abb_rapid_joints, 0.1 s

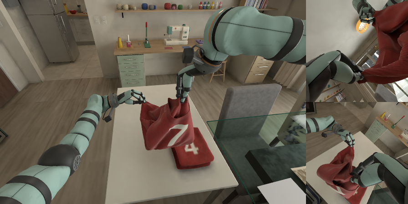R joints 97 74 -67 120 126 -91 95, 395 -139 487, -27 17 -95, 96 13 -25, 0, tips 12 34 104, 19 39 105, 3 40 105. L joints 61 3 7 31 132 -98 -64, 574 -38 345, 1 -88 -47, 0 47 -88, 0, tips 12 -35 105, 18 -40 105, 3 -40 105. Torso joints 374. Base. Head -8 38. Camera 90 -13 737, 76 -11 -64, -14 -99 0
T_ROB_R: MoveAbsJ [97.3,73.9,-67.3,120.2,125.5,-91.1,95.3], vmax, fine, tool0;
T_ROB_R: g_MoveTo 0.0;
T_ROB_R: Set_thumb [11.6,34.1,103.9];
T_ROB_R: Set_index [18.5,39.4,104.6];
T_ROB_R: Set_middle [3.1,40.2,104.8];
T_ROB_L: MoveAbsJ [60.6,2.8,7.4,31.0,132.3,-97.5,-64.1], vmax, fine, tool0;
T_ROB_L: g_MoveTo 0.0;
T_ROB_L: Set_thumb [11.6,-34.6,104.6];
T_ROB_L: Set_index [18.4,-40.5,105.0];
T_ROB_L: Set_middle [3.1,-39.6,105.1];
Set_torso [374.2];
Set_base [0.0,0.0,0.0];
Set_head [-8.0,38.1];

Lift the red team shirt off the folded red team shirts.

T_ROB_R: MoveAbsJ [97.6,73.5,-67.4,120.0,125.6,-91.3,95.6], vmax, fine, tool0;
T_ROB_R: Set_thumb [19.4,73.4,76.5];
T_ROB_R: Set_index [12.8,11.9,85.7];
T_ROB_R: Set_middle [4.7,26.3,95.6];
T_ROB_L: MoveAbsJ [60.1,2.9,7.4,31.7,132.3,-97.7,-63.7], vmax, fine, tool0;
T_ROB_L: Set_thumb [19.0,-75.8,76.3];
T_ROB_L: Set_index [13.2,-12.1,85.8];
T_ROB_L: Set_middle [5.5,-25.3,95.3];
